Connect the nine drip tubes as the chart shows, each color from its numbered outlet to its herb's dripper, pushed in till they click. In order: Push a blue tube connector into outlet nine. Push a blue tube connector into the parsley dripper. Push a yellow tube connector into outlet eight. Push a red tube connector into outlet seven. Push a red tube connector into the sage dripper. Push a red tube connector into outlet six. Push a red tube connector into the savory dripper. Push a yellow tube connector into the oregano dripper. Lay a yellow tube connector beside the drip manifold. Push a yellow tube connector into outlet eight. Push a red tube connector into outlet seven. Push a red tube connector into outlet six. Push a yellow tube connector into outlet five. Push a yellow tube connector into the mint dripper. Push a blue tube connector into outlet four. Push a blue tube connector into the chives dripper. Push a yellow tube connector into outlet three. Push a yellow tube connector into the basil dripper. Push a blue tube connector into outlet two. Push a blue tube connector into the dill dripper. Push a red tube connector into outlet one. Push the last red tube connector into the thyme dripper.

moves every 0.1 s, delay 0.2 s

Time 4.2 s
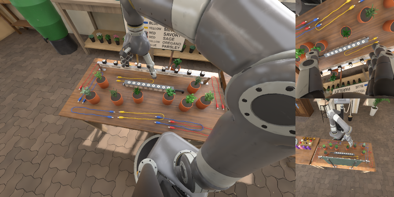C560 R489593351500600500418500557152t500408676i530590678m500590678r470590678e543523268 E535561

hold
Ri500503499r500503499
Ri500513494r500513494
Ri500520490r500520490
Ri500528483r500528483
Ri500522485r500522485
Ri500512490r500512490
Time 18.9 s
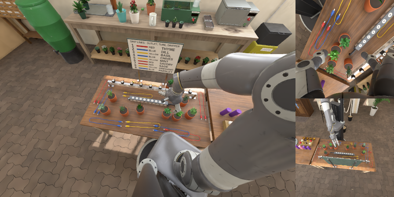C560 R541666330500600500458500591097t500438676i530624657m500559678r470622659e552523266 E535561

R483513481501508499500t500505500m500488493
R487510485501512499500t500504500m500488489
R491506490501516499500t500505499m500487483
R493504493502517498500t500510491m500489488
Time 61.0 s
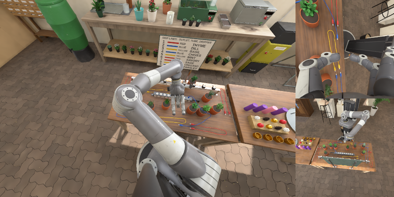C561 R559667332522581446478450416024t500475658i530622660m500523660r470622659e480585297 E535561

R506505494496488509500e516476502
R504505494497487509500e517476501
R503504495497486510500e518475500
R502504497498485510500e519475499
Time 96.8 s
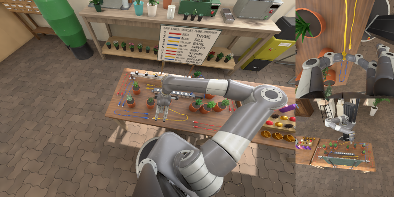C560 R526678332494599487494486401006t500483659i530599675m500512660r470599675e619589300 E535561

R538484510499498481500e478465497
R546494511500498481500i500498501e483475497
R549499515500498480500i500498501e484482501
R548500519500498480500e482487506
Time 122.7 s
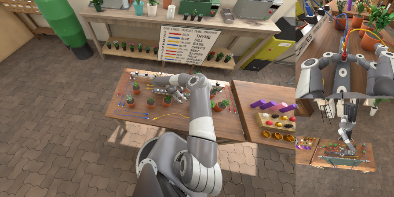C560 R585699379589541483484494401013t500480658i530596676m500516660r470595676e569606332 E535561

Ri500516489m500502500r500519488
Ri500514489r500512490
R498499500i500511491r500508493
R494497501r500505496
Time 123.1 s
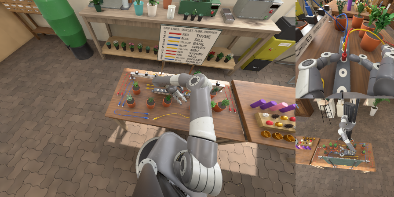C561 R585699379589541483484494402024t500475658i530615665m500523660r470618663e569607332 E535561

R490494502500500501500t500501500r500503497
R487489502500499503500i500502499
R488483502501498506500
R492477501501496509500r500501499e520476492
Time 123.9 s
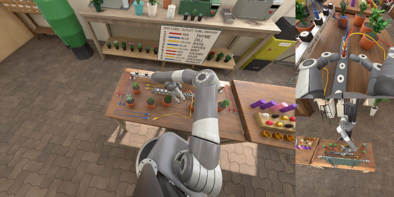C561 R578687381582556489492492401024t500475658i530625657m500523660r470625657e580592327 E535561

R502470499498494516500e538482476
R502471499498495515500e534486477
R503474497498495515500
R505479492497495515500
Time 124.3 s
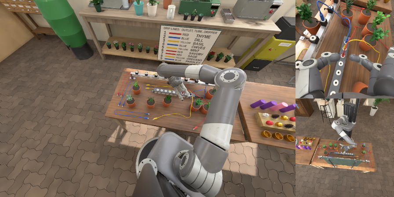C560 R578676380570572496503491400024t500475658i530625657m500523660r470625657e592585319 E535561

R507486485497495515500
R508493479497494515500e539506470
R509498475496494515500e539511468
R510500474495495515500e536512468
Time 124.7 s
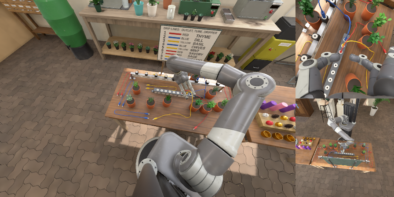C560 R580667377552585498514489401024t500475658i530625657m500523660r470625657e607581307 E535561

R509500473495495514500e532514469
R509500473495495514500e530516468
R509500473494495514500
R510500474493495514500
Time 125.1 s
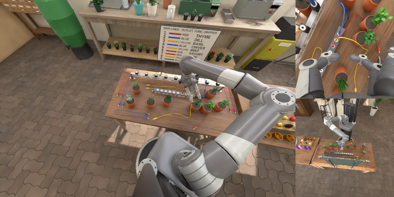C560 R583666366532595497525488404024t500475658i530625657m500523660r470625657e624586293 E535561

R509500474493495514500e520516472
R509500474493495514500e518517473
R510501474492495514500e515516475
R509501474492495513500e512513477
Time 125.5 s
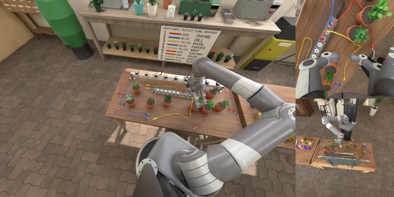C560 R587666352510599489537486408024t500475658i530625657m500523660r470625657e636595276 E535561

R509500474492496513500e510510478
R509500474491496513500e508508481
R510501473491495512500e506505483
R510502472491496510500e506503481
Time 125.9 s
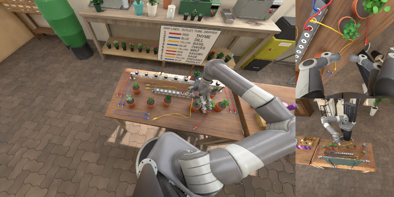C560 R590666342493598480546485412024t500475658i530625657m500523660r470625657e640599268 E535561

R511501467493497508500e506502477
R512500460495498505500e507500467
R513500454497499503500e507500457
R513500451e505498452
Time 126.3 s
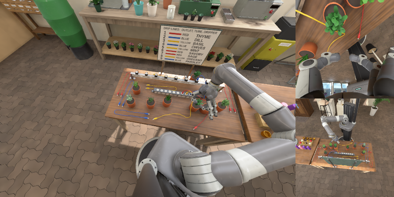C561 R595666328480593468554484417024t500475658i530625657m500523660r470625657e644602258 E535561

R513504454e503502453
R511511460e501508460
R508523471e501517471
R505535484e501527487
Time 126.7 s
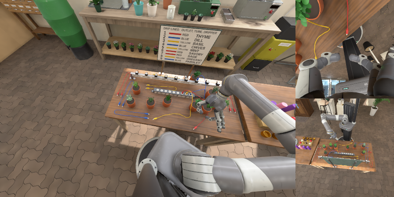C560 R600667308477592467555484418024t500475658i530625657m500523660r470625657e646603237 E535561

R502545493e502536496
R501550498
R500549499e498541500
R500545500e496543499
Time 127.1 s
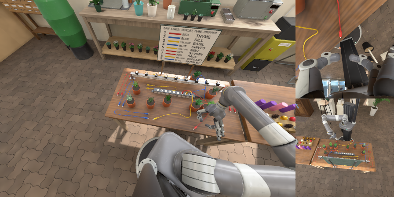C561 R602684299477591466555483418024t500475658i530625657m500523660r470625657e646618229 E535561

R500536500e495535499
R500524500e496522499
R500513500
hold
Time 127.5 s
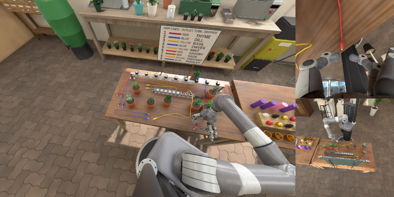C560 R602702299477591465555483418024t500475658i530625657m500523660r470625657e645633228 E535561

hold
hold
R500505501
R501510502
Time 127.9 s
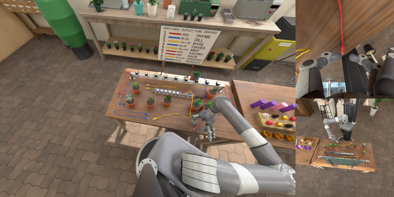C560 R603704299477591466555483418024t500475658i530625657m500523660r470625657e645634228 E535561

R500514502
R500516502e496516501
R500513501
R500507500
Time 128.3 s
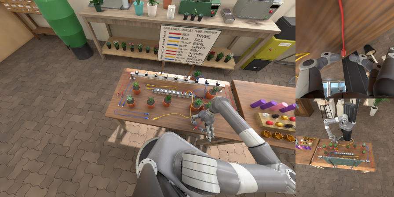C560 R603708300478591466555483418024t500475658i530625657m500523660r470625657e644637229 E535561

hold
Rt500499501
R501502499
hold
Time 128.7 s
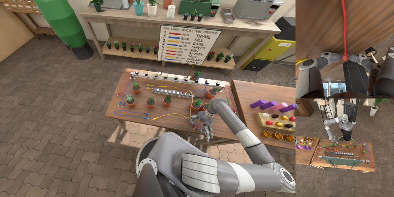C560 R603711300477591466555483418023t500476657i530625657m500523660r470625657e643641229 E535561

Rt500502501m500496500
Rt500504501m500495500
Rm500495500
Rt500503501m500495500
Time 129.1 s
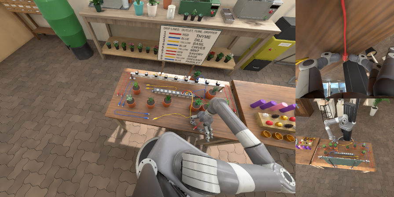C560 R603711300477591466555483418021t500477657i530625657m500521660r470625657e643641228 E535561

Rt500502501m500495500
Rt500502501m500495500
Rt500503501m500495500
Rt500503501m500498500
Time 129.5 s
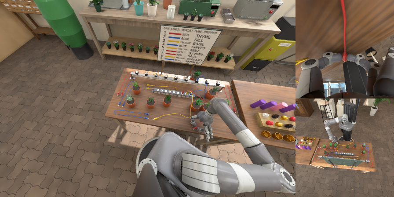C560 R603711300477591466555483418011t500481657i530625657m500515660r470625657e643641228 E535561

Rt500501500m500496498r500499501
Rt500501499i500498502m500495497r500497503
R500501499t500502499i500497503m500494497
R500499500i500496503r500496504
R500495500r500495504
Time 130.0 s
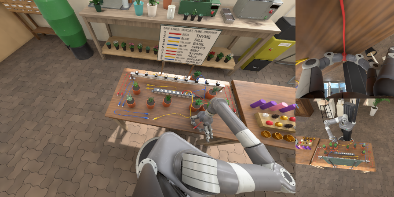C560 R603711300478591466555483418008t500482657i530625657m500513660r470624657e643641228 E535561

R502485501500500499500t500503499i500498502r500495504e503489501
R504475502502499497500t500504498i500494504m500494497r500495504e504482501
R509465505504497495500i500492506r500493505e506472499
R513458508506496493500t500505498m500493497r500492505e506465499
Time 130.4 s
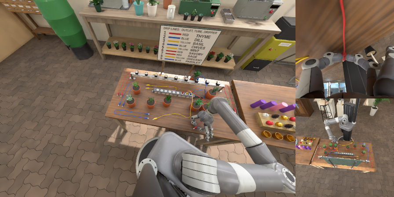C560 R603708300478592466555483418007t500482658i530620660m500512660r470618662e644638229 E535561

R517454510507496491500t500505497i500492505m500492496r500493505e505463497
R518453510508496490500t500506497i500492505m500491496r500493505e503465495
R518453510508496490500i500492505m500490495r500493504e502467495
R519453511508495490500t500507497i500494503m500489495r500496502e500470496
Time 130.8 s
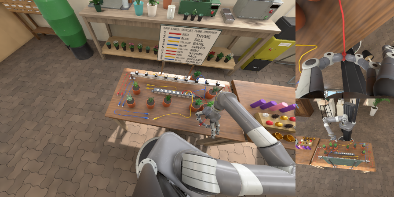C560 R609691304490596474557484419006t500482658i530612667m500512660r470610668e646624228 E535561

R519453513508495491500t500508496i500497502m500488494r500498501e499472497
R519454516509496491500t500509495e498474499
R518457519509496491500i500502499m500487493r500501500e498478503
R518458523508496491500t500510495m500486492r500501499e499481507
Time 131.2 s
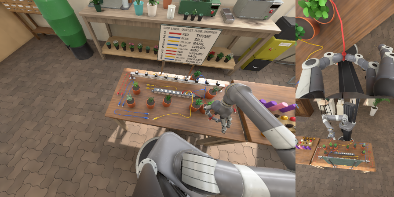C560 R619667310508599488561486422006t500482658i530604672m500512661r470605671e646608226 E535561

R518459525508496491500t500510494m500485491e499484510
R518460526508496491500t500511494m500484491e499486511
R518460526509497491500e499489511
R517460527509497491500t500511493i500499501m500483490r500499501e500493512
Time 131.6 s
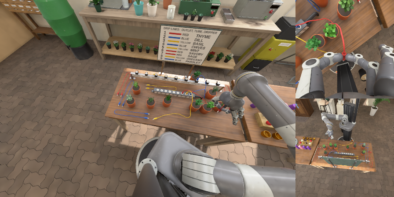C560 R627648320521598501564487424006t500482658i530605671m500512661r470605671e645600229 E535561

R513462528509496491500t500512493i500498501m500482489r500498501e500495514
R507465529509496491500e500496517
R495470532509497491500t500513492i500497501m500480488r500497501e499494523
R484475536510497492500e498494528
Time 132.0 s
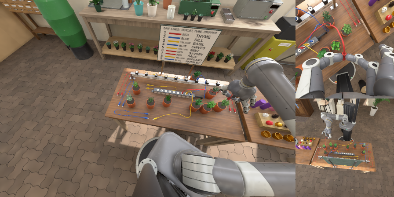C560 R633633331532594514566488426006t500483658i530605671m500512661r470605671e645598234 E535561

R476478538510496492500i500498502m500479487r500498502e496494533
R473480538510496491500e495493534
R471481539510496491500t500514491i500497502m500478486r500497502e493493537
R470482539510496492500t500515490m500477485r500496502e491494538
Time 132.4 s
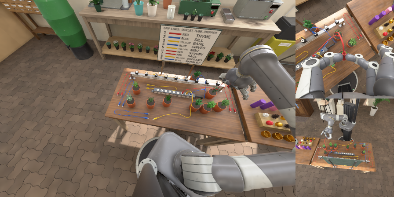C560 R628621347542586528568490428006t500483658i530602672m500512661r470602672e644594246 E535561

R470488537510497492500e491498536
R469495535510497492500t500516490i500497501m500476484r500497501e491503535
R467508531510496492500e492511533
R466520527510496493500t500516489i500497501m500475483r500497501e492516531
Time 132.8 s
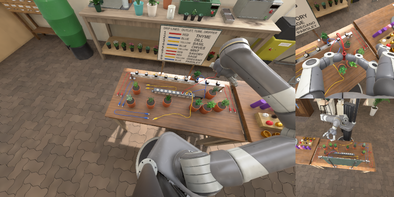C560 R615613364551576541570491430006t500483658i530599674m500512661r470599675e640591263 E535561

R465528525510496493500e491519531
R464532524510496492500e489519532
R463533523511497492500e487519533
R464534522510497493500e485520533
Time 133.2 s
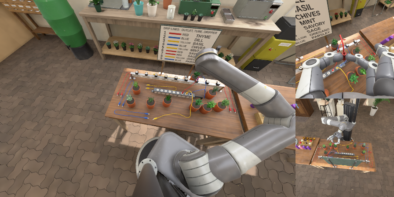C560 R601620377556563554573493432006t500483658i530596676m500512661r470596676e636595278 E535561

R466537520509497494500e485523531
R470541518509497494500e483524529
R474544514508497495500e485526524
R477547511506497496500e485529521
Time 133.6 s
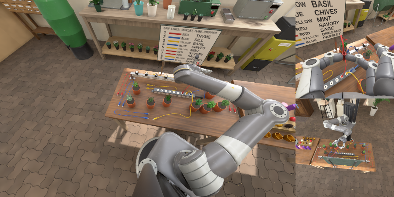C560 R586634388560548564575494434006t500483658i530595676m500512661r470595676e629603292 E535561

R478549509505498497500e484529521
R479550509503499498500
R481546512502499499500e481526518
R485540516t500515490i500499501m500478485r500499501
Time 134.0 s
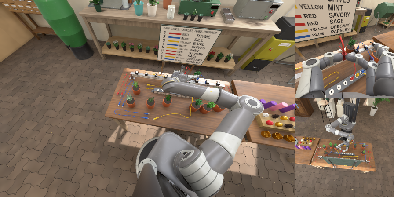C560 R574656394561537570577496436006t500483658i530595676m500512661r470595676e619617305 E535561

R493530523t500516489m500476483
R499520530
R503513531
R505509527
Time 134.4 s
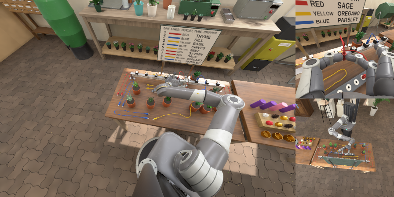C561 R569671401561535571577496436006t500483658i530595676m500512661r470595676e613623310 E535561

R504505519
R503502511
R502500505
Rt500513491i500499500m500480487r500499500
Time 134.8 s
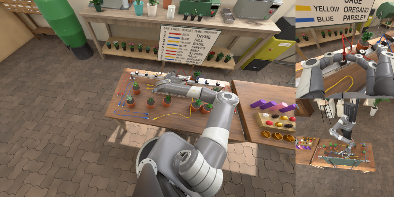C561 R570676413561535571577496436006t500483658i530595677m500512661r470594677e608622314 E535561

Rt500510494i500496501m500484490r500497501
Rt500508495i500498501m500486492
Rr500499500
R500501500502500499500i500502499r500501499
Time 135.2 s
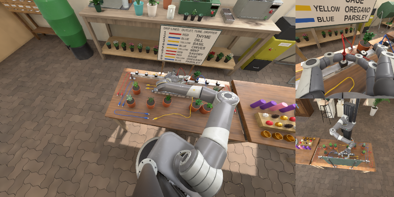C560 R570676414560535571577496437006t500483659i530592677m500512661r470593677e608622314 E535561

R501503500504500498500
R501505500504500498500e500510499
R501506500503500499500e500510499
R500505500e498505501
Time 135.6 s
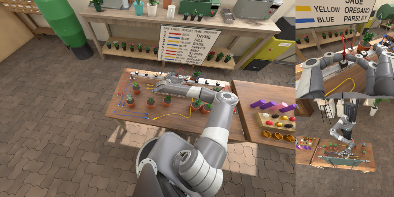C561 R571677414561531573577497436006t500483659i530593677m500512661r470593676e608624314 E535561

R500503500501500500500
Ri500501500r500501500
Rt500510495m500484491
Rt500512494m500482489
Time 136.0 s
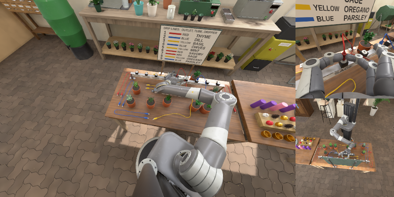C560 R571678414561530573577498436006t500483658i530594676m500512661r470594676e608625315 E535561

Rt500513492m500479487
Rt500515490m500476484
R500503500t500517489m500474482
R500505500
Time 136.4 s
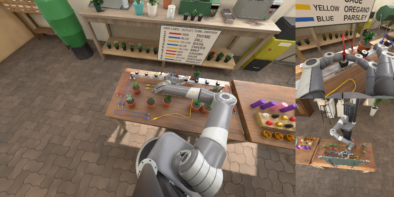C560 R571678414561530573577498436006t500483659i530595676m500512661r470594676e608625315 E535561

R500508499
R500511499
R501511500
R501511500
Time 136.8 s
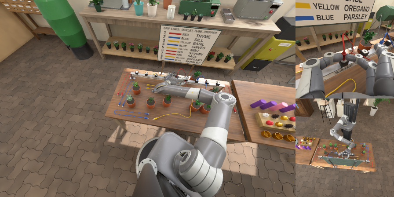C560 R571679414561529573577498436006t500482659i530595676m500511661r470594676e607626315 E535561

hold
hold
R500503499
R501500500
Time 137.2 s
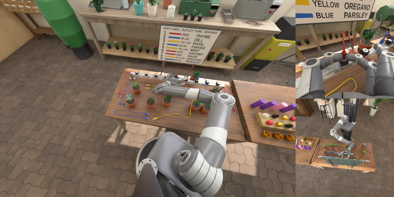C560 R571681415561529574577498436006t500482659i530595676m500511661r470594676e607626315 E535561

R501499500
hold
Rt500515491i500498501m500479486r500499501
Rt500511493i500496501m500484490r500496502
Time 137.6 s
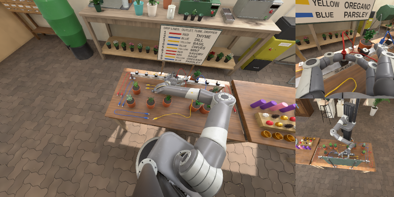C561 R571680414561530573577498436005t500482659i530595676m500511661r470594676e607626315 E535561

Rt500509494i500497501m500486492r500497501
Ri500499500r500499500
Rt500505497i500501500m500493496r500501499
Rt500500501m500499500
Rt500498500i500501500m500501500r500501500
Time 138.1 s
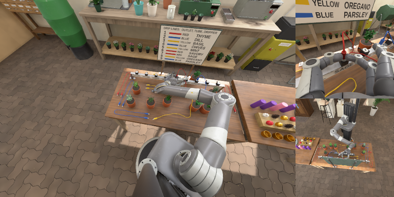C560 R571680414561530573577498436006t500482659i530591677m500511661r470591678e607626315 E535561

Rt500497500m500503500r500501500
Rt500496500m500505500
Rt500493499i500509496m500510499r500509496
Ri500517491m500510500r500519490
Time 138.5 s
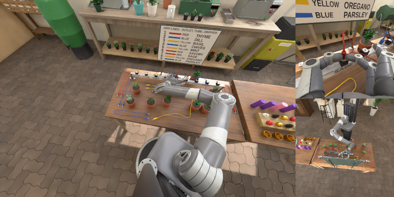C560 R571680414561530573577498436008t500481660i530593677m500512661r470593677e607626315 E535561

Rt500496499i500523486m500507500r500520489
Rt500499499i500520487m500503500r500516490
Ri500515489r500513490
Ri500509493r500510492
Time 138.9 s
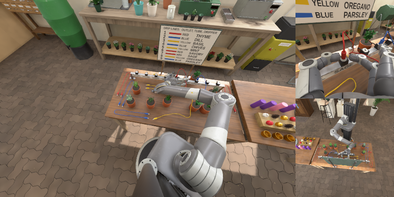C560 R571680414561530573577498436024t500475658i530611667m500522661r470612668e607626315 E535561

Ri500504496r500508493
Ri500504497
R500499500
Rr500503497
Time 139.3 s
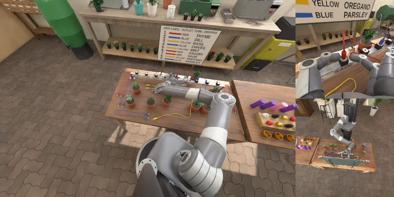C560 R571680414561530573577498436024t500475658i530622660m500522661r470623658e607626315 E535561

R500499500
hold
Rr500504496
hold
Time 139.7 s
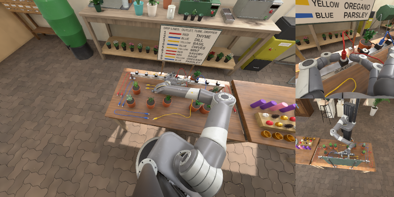C560 R571680414561530573577498436024t500475658i530625657m500522661r470622660e607626315 E535561

hold
R501499502r500503497
R502499504
R502499504
R501500502
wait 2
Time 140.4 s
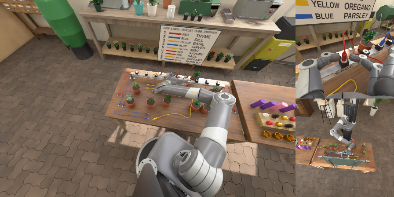C561 R571680416561530573577498436024t500475658i530625657m500522661r470621660e607625315 E535561

Rt500504500m500495500
Rt500505500
Rt500505500m500494500
Rt500504500m500494500
Rt500503500m500494500
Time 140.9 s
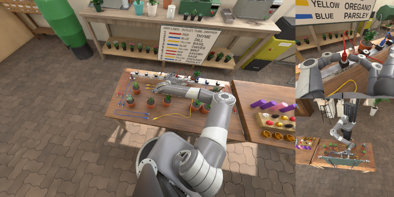C560 R571680416561530573577498436017t500478658i530625657m500518661r470621660e607625315 E535561

Rt500503500m500494500
Rt500499500m500499499
Rt500506497i500497503m500489494r500502499
Rt500512493i500493506m500481488r500498502
